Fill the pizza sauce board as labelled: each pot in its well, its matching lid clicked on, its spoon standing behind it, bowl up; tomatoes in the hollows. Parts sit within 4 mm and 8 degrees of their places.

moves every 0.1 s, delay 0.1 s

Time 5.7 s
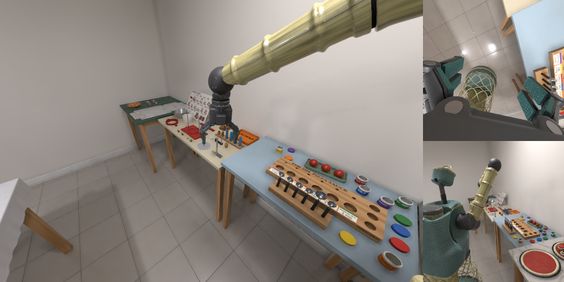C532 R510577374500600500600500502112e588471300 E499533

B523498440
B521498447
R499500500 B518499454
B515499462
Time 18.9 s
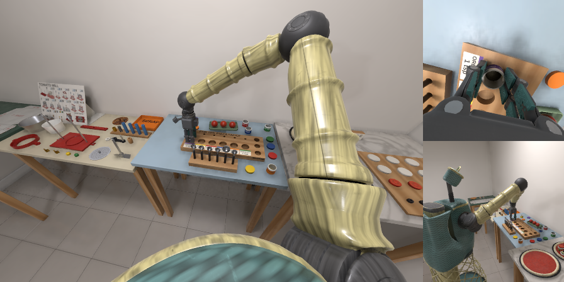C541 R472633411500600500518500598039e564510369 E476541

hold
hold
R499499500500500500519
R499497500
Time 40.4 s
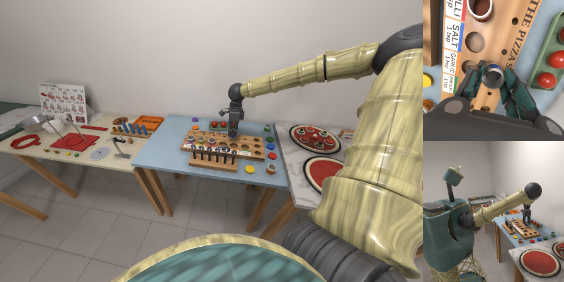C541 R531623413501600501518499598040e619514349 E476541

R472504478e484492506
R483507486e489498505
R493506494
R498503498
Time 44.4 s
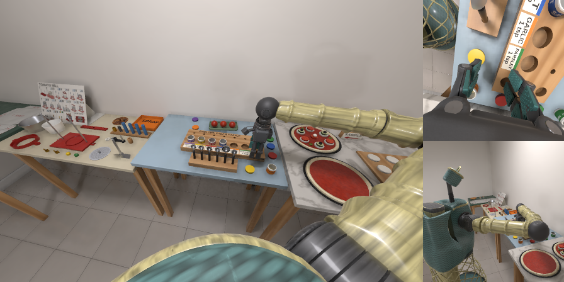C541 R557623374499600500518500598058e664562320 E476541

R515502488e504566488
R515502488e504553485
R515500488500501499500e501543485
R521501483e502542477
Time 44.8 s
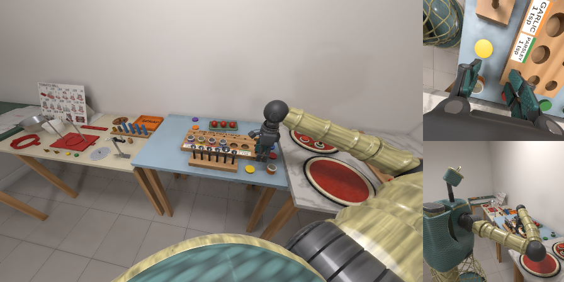C541 R563624369499600500518500598058e667592314 E476541

R528503478e502549468
R528506479e503543466
R521509484e504525471
R512508490e505508480
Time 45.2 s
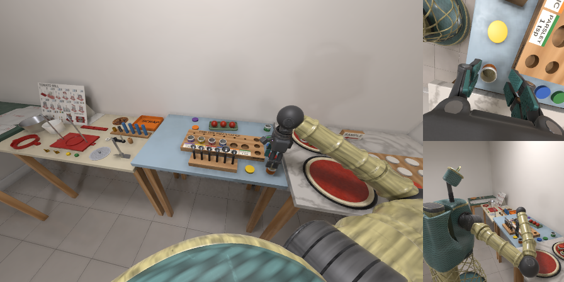C541 R574625361499600501518499598058e667613302 E476541

R505504495
hold
hold
hold
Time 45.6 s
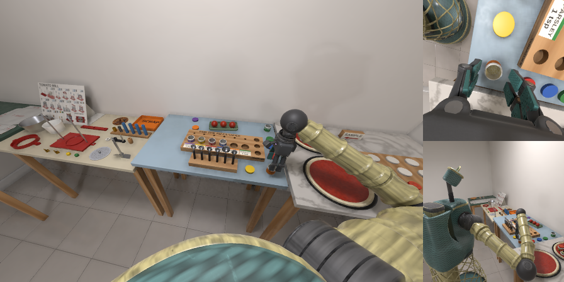C541 R576627359500600500518500598058e668615296 E476541

R499508500e504493496
R500517500e506487492
R500519500500500499500e507485492
R500517500e505487494
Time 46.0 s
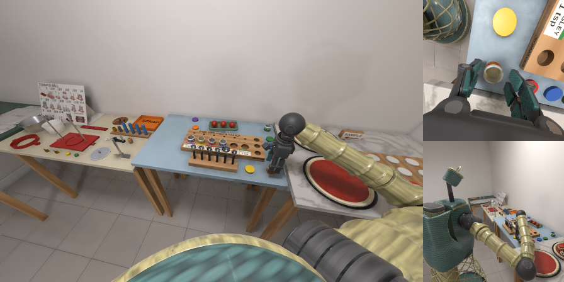C541 R576632359500600500519500598058e670612295 E476541

R499510500e505487496
R500504499e503491497
Re502494498
hold
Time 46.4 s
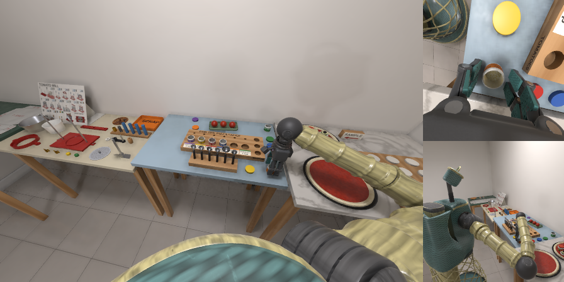C541 R576636359500600500519500598058e672607293 E476541

hold
R499500500500500500477
hold
hold
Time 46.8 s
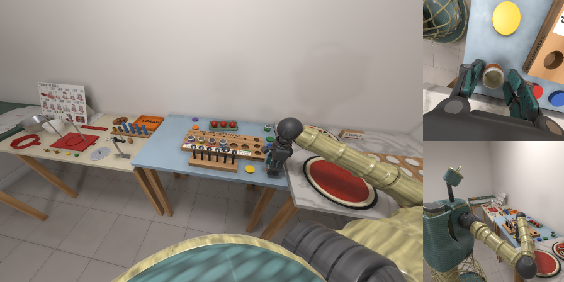C541 R576636359500600500519500598046e672606293 E476541

hold
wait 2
R498490501
R495480504
R485475514
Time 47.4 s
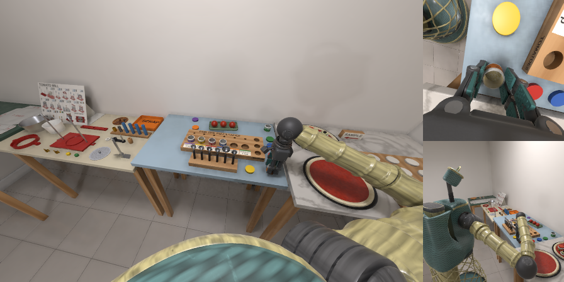C541 R576635360500600500519500598039e672606293 E476541

R475476524
R467482531
R464489533
R464494534
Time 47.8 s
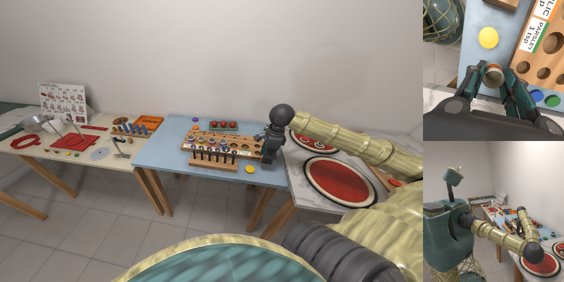C541 R566625369501600500519500598039e669587310 E476541

R464496535
R463497536
R462497537
R462498536
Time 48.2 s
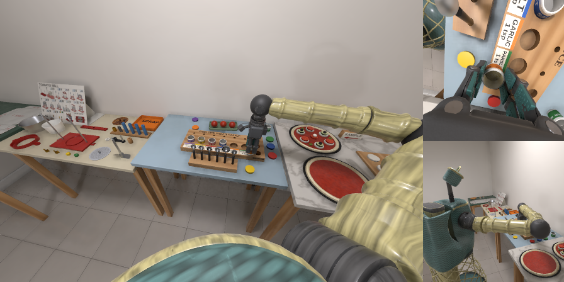C541 R551624384501600499519500598039e658560330 E476541

R464500534
R472504526
R482507517
R492506509
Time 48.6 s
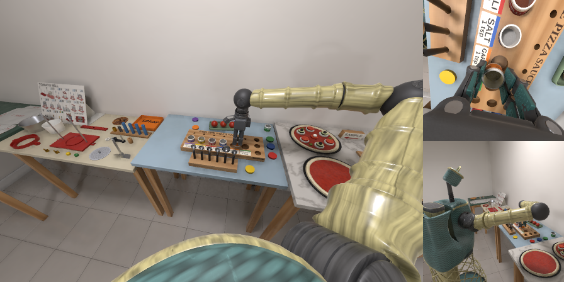C541 R537624397501600500519500598039e642543344 E476541

hold
hold
hold
R499503499
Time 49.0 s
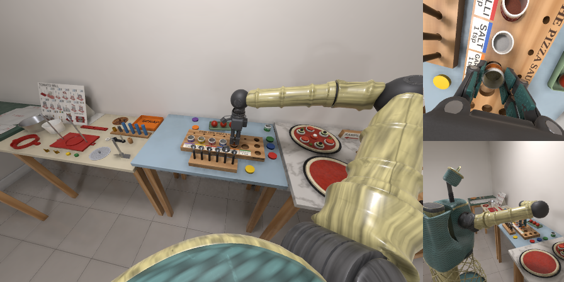C541 R534625400500600500519500598039e639542346 E476541

R499506499
R500508500
R500509500
R499510499
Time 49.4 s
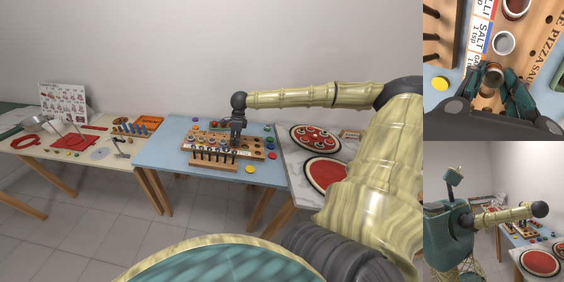C541 R534628400500600500519500598039e639542347 E476541

R499511499
R500508500
R500505500
Re501505501
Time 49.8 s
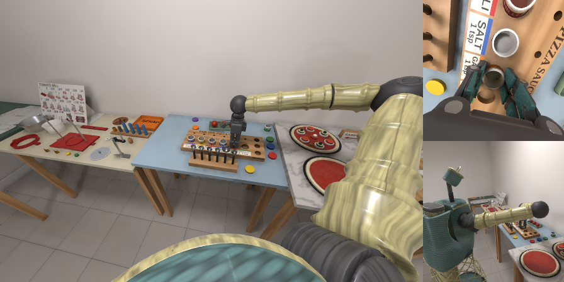C541 R534632400501600500519500598039e638543348 E476541

hold
hold
hold
R500500500500500500519
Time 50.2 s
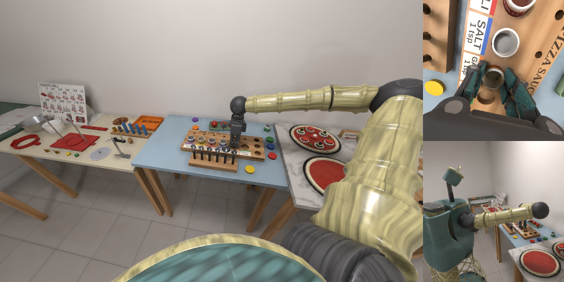C541 R534633400500600500519500598039e638544348 E476541

R500498500
R499492500
R500485500
R504479503
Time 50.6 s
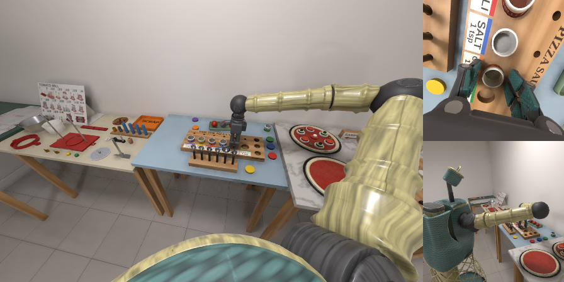C541 R534631400500600500519500598058e638544348 E476541

R511476508
R524482518
R536491526
R543498530e517517487
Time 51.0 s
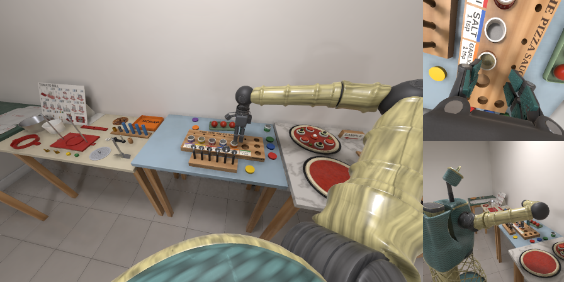C541 R542623406500600500519500598058e642544344 E476541

R545501531500499500500e516519488
R545502532e513516490
R544502533
R544503532
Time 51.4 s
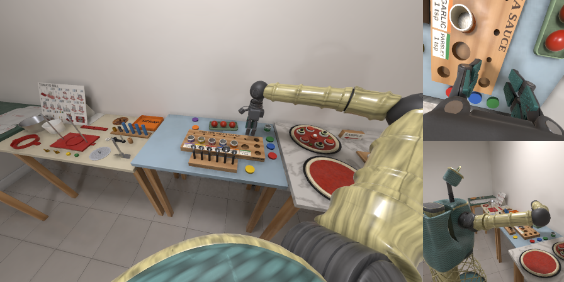C541 R561623419499600500518501598058e649551339 E476541

R544502532
R545502533
R544502533
R543503531e500504501
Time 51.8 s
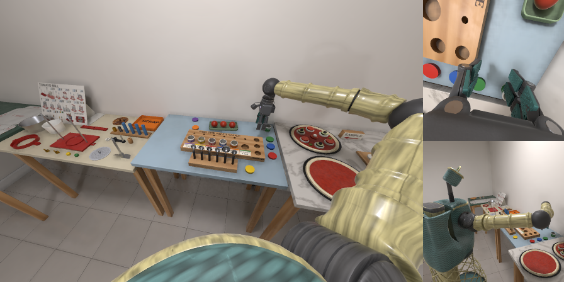C541 R580624434499600499518501598058e651553337 E476541

R540504529e498505504
R530508522
R518509514
R508506506
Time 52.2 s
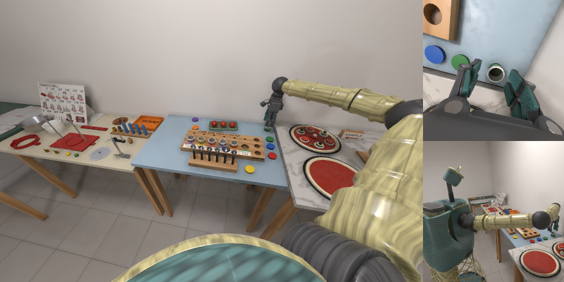C541 R595627444499600499518501598058e650555338 E476541

hold
R497498499
hold
hold
